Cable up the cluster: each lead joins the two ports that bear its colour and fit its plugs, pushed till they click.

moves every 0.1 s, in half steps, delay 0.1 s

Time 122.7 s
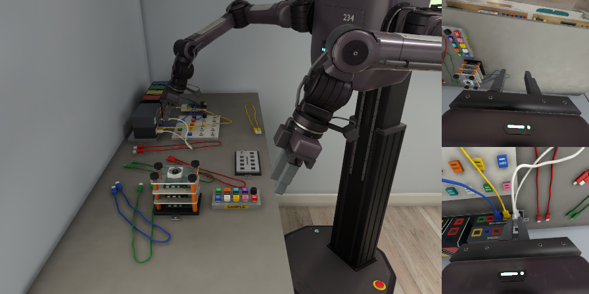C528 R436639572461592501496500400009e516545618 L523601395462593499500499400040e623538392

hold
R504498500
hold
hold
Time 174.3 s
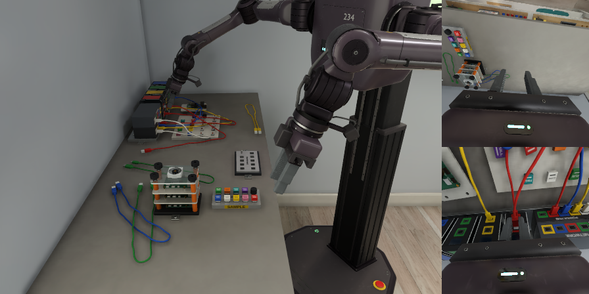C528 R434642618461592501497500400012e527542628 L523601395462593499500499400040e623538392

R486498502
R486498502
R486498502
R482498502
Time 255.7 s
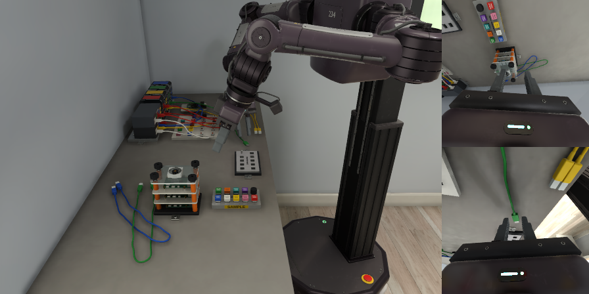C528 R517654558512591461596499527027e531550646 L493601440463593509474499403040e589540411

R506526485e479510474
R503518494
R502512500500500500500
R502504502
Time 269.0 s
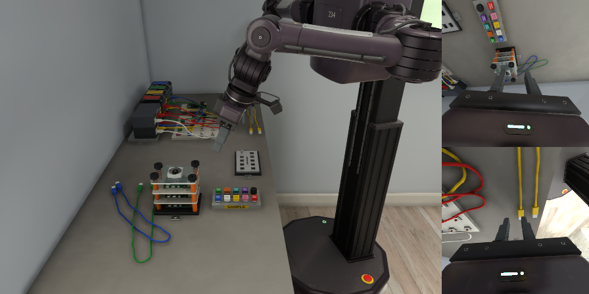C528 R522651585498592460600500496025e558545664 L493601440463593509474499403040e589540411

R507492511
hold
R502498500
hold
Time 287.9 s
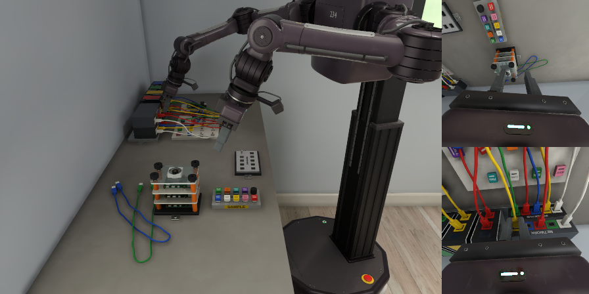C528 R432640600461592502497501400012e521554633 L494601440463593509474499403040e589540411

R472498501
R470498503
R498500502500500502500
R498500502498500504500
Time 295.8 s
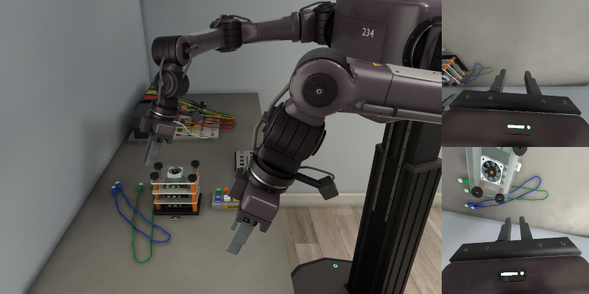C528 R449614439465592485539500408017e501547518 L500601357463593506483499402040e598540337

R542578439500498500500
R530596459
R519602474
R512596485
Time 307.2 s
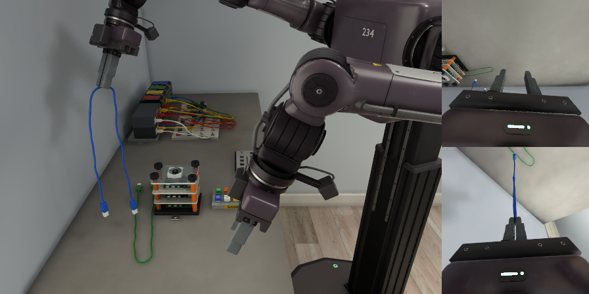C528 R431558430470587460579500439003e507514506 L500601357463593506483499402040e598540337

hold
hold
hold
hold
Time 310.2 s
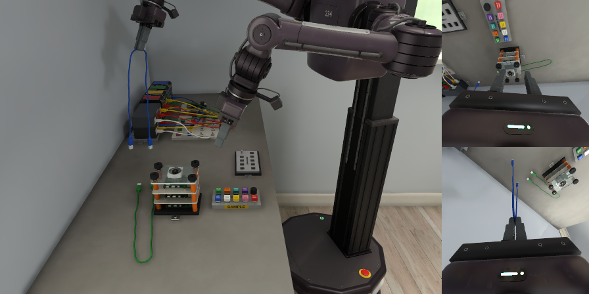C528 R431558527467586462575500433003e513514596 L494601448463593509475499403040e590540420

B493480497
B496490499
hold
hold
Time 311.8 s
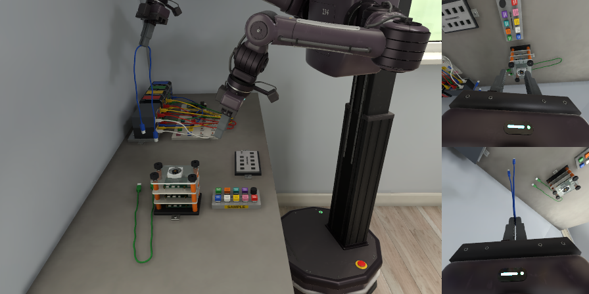C528 R432558538467587463574500433003e514514608 L494601459463593509474499403040e590540431

hold
hold
hold
hold
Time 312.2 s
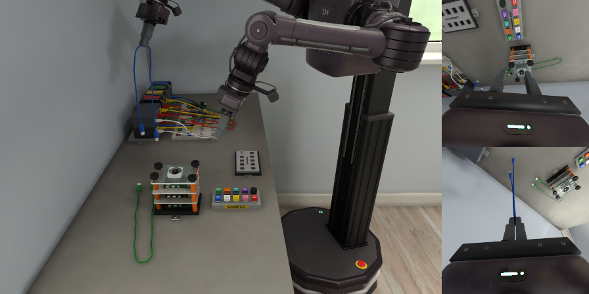C528 R432558538467587463574500433003e514514607 L494601459463593509474499403040e590540431

hold
hold
hold
hold
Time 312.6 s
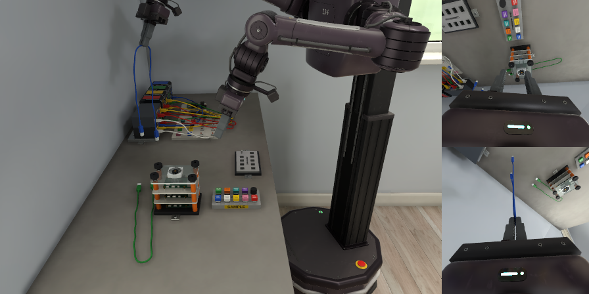C528 R432558538467587463574500433003e514514607 L494601459463593509474499403040e590540431

hold
hold
hold
hold
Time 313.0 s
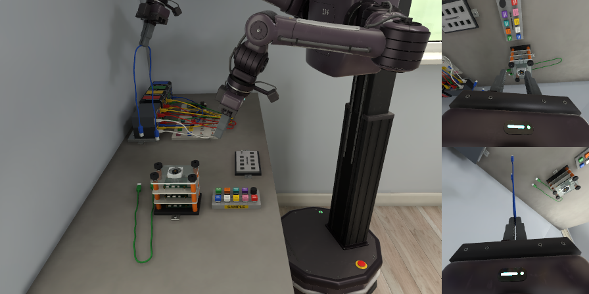C528 R432558538467587463574500433003e514514607 L494601459463593509474499403040e590540431

hold
R524498501500490496500
R548498499501478492500e505488508
R572498496503468488500e509476511
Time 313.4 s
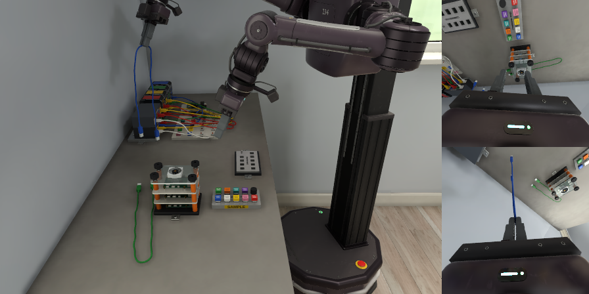C528 R433558538469587462576499435003e514514608 L494601459463593509474499403040e590540431

R590496494502460484500e513470505
R596496494504456481500e518466496
R596498494506454483500e521460486
R598500495508454485500e522460483
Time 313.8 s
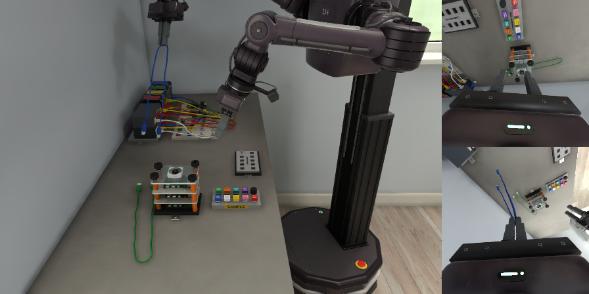C528 R451558536490590458591491459003e517507612 L494601459463593509474499403040e590540431

R597504502510456485500e524464481
R596510510513460487500e520470482
R594514514513462489500e517478486
R592518518513464491500e515480492
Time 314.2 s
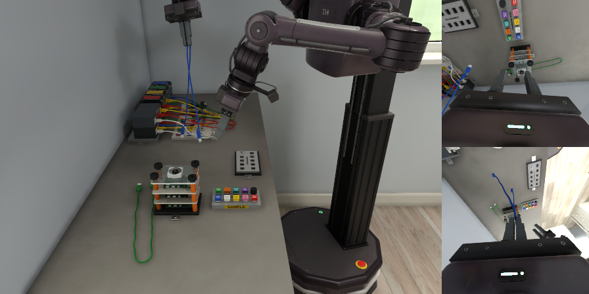C528 R474559536515593468598482493003e523497611 L494601459463593509474500403040e590540431

R591522524513468493500e518474498
R588526531513472493500e517478506
R584530535513474495500
R583532537514476497500
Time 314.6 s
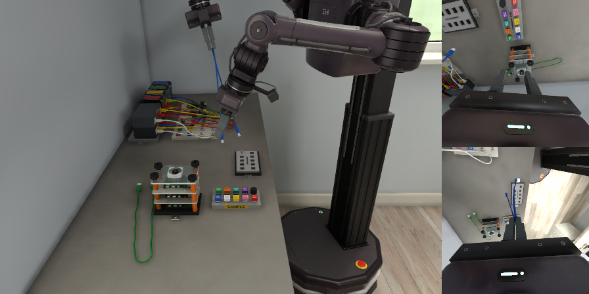C528 R491564540525595481596477512003e526493613 L494601459463593509474499403040e590540431

R579536538514476498500
R573540542510474499500
R568544549508474499500
R558548556504474498500e500506534
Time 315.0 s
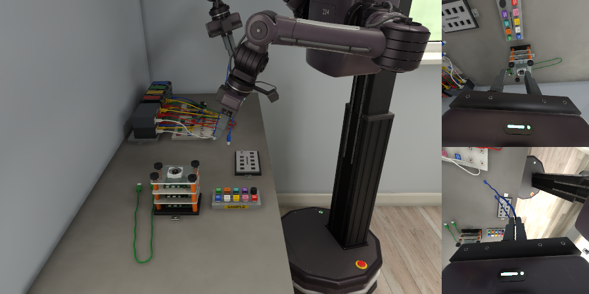C528 R508572548529596495592473528003e527493619 L494601459463593509474499403040e590540431

R549554559500474498500e496514541
R537558564494474499500e489528549
R525560568492474497500
R515562569489476495500
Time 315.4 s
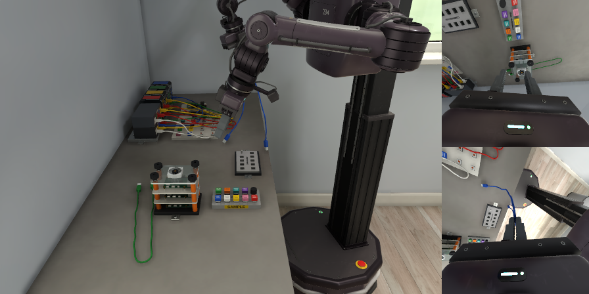C528 R520586563531595501583473549003e526498633 L494601459463593509474499403040e590540431

R510562569487476493500
R506562570487476493500
R504562570489476493500e495544547
R506562570491476495500e495548543
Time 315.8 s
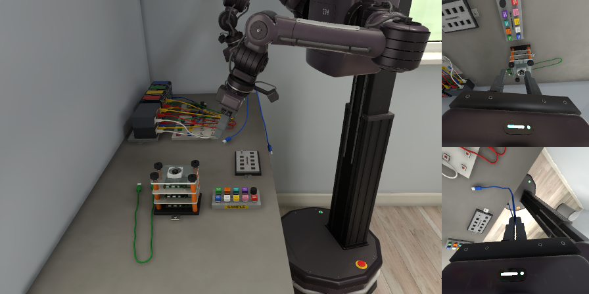C528 R521598576535594499573474564003e526504642 L494601459463593509474499403040e590540431

R506562570494478499500e497550543
R504560572496478502500e502542536
R504560574498476504500e505532532
R506558572499476506500e508538535
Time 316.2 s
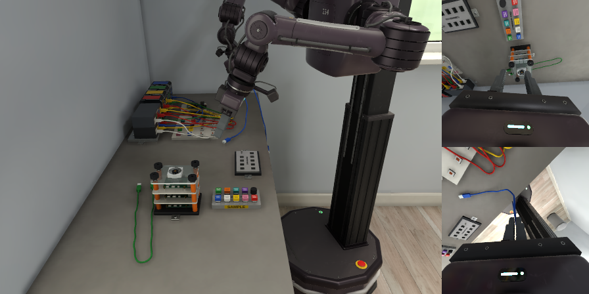C528 R522612591537593500560476577003e526514652 L494601459463593509474499403040e590540431

R506556572499476510500e512540535
R504556574502476514500e518532536
R504556574504478516500e522536540
R504556574502478518500e533552549
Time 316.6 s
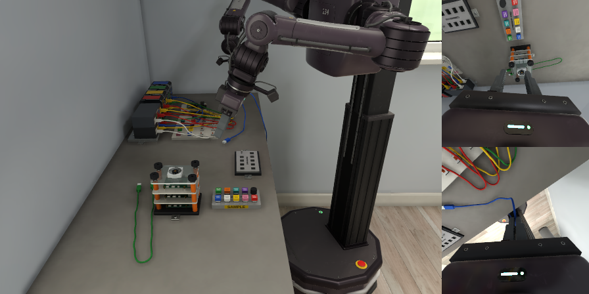C528 R523625607530595506546480587003e529522661 L494601459463593509474499403040e590540431

R504554574502478518500e542556552
R504554574502478518500e554556556
R504556574500480518500e566560553
R504556574500480518500e580556552 Le494502499
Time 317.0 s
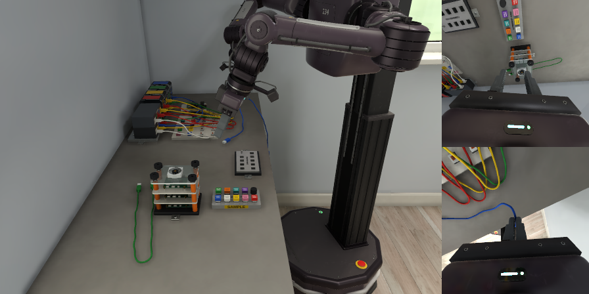C528 R523638623516598511533484593003e540534673 L494601459463593509474499403040e590540431

R504556574500480518500e587542545
R504558572500480518500e584526535
R503556564498480516500e573516524
R503548544499486512500e542506514
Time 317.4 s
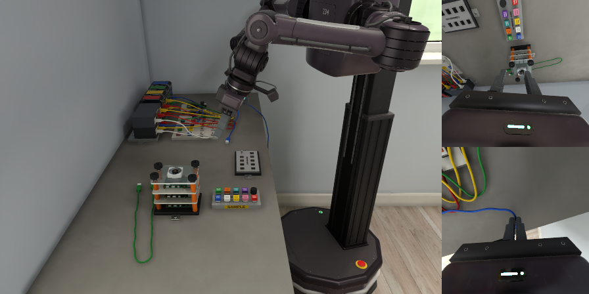C528 R524651640502599512520488597003e559544684 L494601459463593509474499403040e590540431

R503536524501492508500e512502503
R501518510e498500500
R500504502e496500498
Re496500498
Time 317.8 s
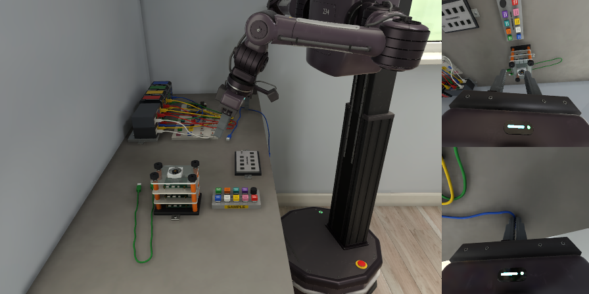C528 R524659647495599512514489598003e565545685 L494601459463593509474499403040e589540431

hold
hold
hold
R502500500
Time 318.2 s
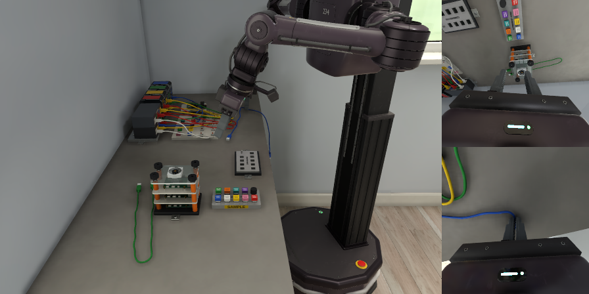C528 R524659647495599512514489598003e565545686 L494601459463593509474499403040e589540431

hold
hold
hold
hold
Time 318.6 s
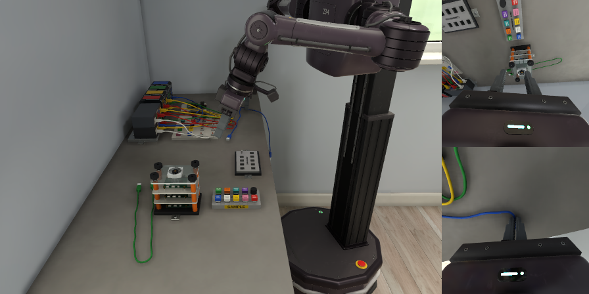C528 R524659647495599512514489598003e565545686 L494601459463593509474499403040e589540431

hold
hold
R503484488498502498500
R505464473497502494500
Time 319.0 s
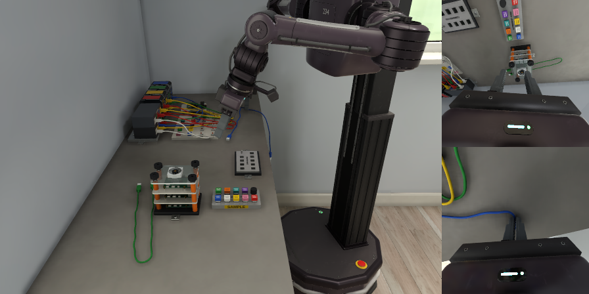C528 R524659647495599512514489598003e565545686 L494601459463593509474499403040e589540431

R507450457499502488500
R510444445498504482500
R509440437496506480500e439492478
R509440435496506478500e437492475 Le496504498
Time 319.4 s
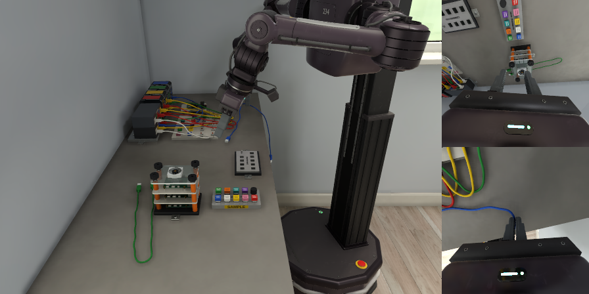C528 R525648636505599509516490598003e556543683 L494601459463593509474499403040e589540431

R509442437498504478500
R511444436498504480500
R509444437496506482500
R507444435496506484500e441466458
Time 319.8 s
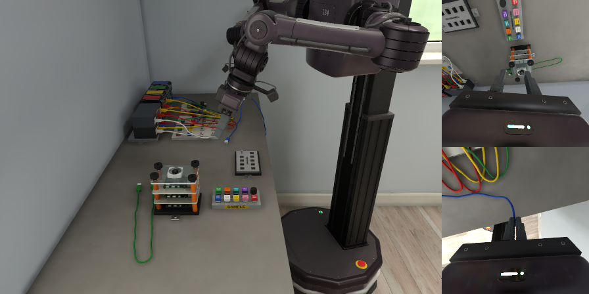C528 R527637624519598507517489598003e546541678 L494601459463593509474499403040e589540431

R507446433498506486500e439454452
R505448431498508486500e442450446
R505450431498508486500e450448445
R505448433497508486500e460452446
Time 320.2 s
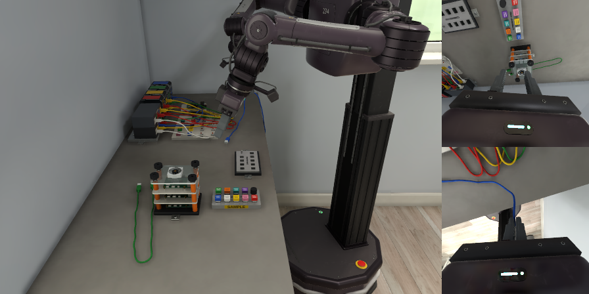C528 R528625609530595505521489597003e534533668 L494601459463593509474499403040e590540431

R507448433497506486500e466454447
R507448435497506486500e470458449
R505448435499508488500e472464449
R503446433499508490500e478460446
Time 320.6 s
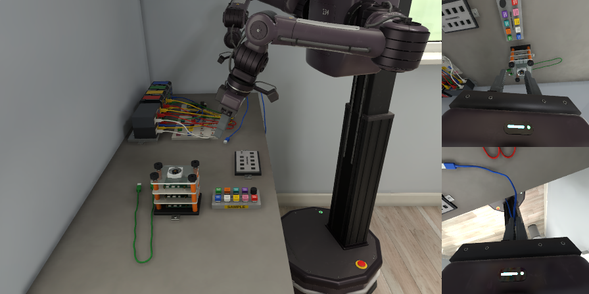C528 R529613593540592502525488596003e526522657 L494601459463593509474499403040e590540431

R503446435501508494500e482462446
R503444437504508498500e484464445
R501442439506506501500e491452439
R501440439509506505500e495448434
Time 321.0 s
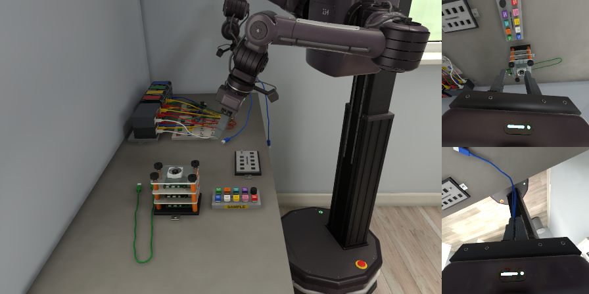C528 R529601579544590501530484594003e522513646 L494601459463593509474499403040e590540431

R500438442513506511500e502442427
R496438444513506513500e512438422
R490438447511506513500e520442425
R482438450509504511500e530440426
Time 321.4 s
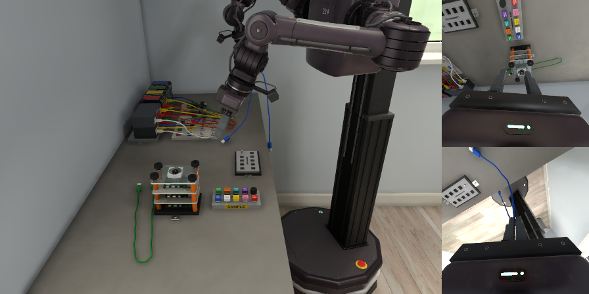C528 R528588565538592507536478591003e523500631 L494601459463593509474499403040e590540431

R471438455505502510500e535446432
R461438460501502510500e532456442
R452442467497500508500e537460450
R449448473493500509500e537464456
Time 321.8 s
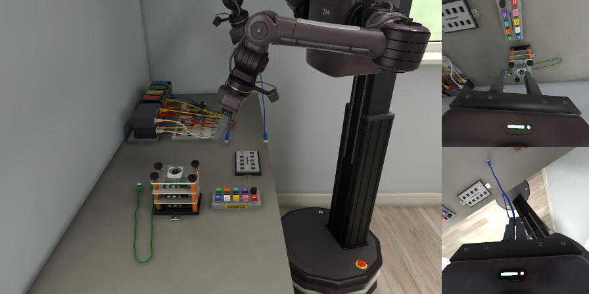C528 R522574554531595511540477589003e530488617 L494601459463593509474499403040e590540431

R458458480493500507500
R470468487494498505500
R485484494
hold
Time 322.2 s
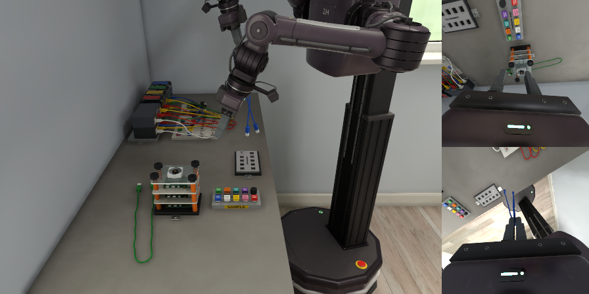C528 R512565549526596507540483590003e537483610 L494601459463593509474499403040e589540431

hold
hold
hold
hold
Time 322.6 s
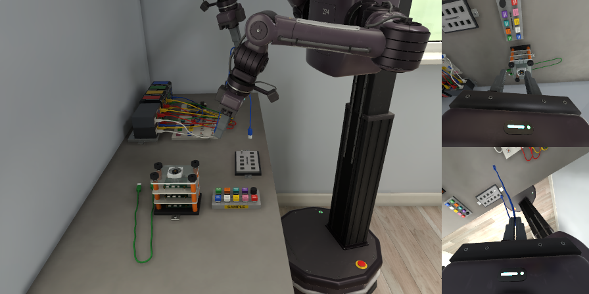C528 R511564548526596507540483590003e537482610 L494601459463593509474499403040e590540431

hold
R502502504
hold
hold
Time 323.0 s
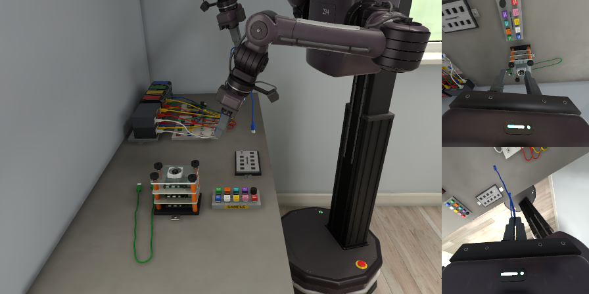C528 R511564548526596507540483590003e537483610 L494601459463593509474499403040e590540431

hold
hold
hold
hold
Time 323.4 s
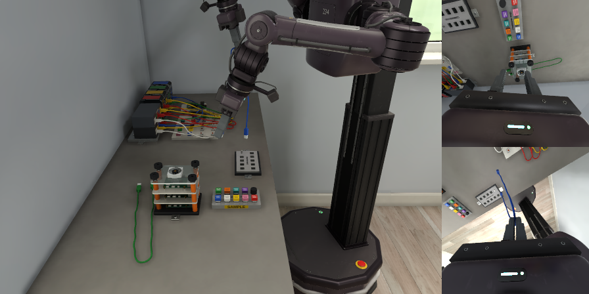C528 R511565548526596507540483590003e537483610 L494601459463593509474499403040e590540431

hold
hold
hold
hold
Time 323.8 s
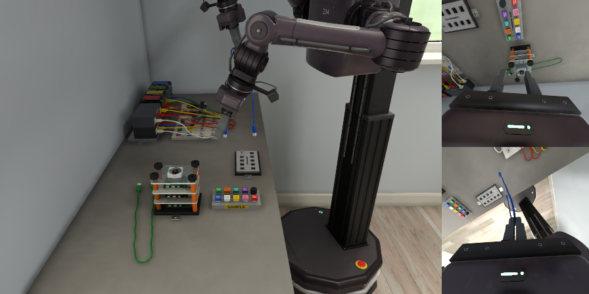C528 R511565548526596507540483590003e537483610 L494601459463593509474499403040e590540431

hold
hold
hold
hold
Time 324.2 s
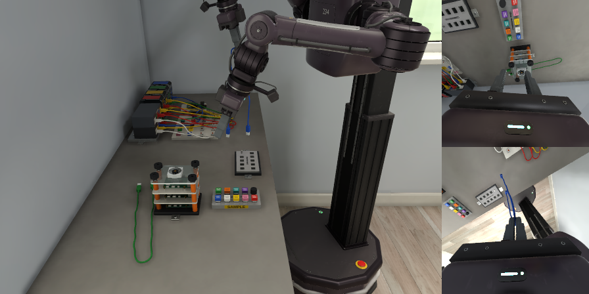C528 R511565548526596507540483590003e537483610 L494601459463593509474499403040e590540431

hold
hold
hold
hold
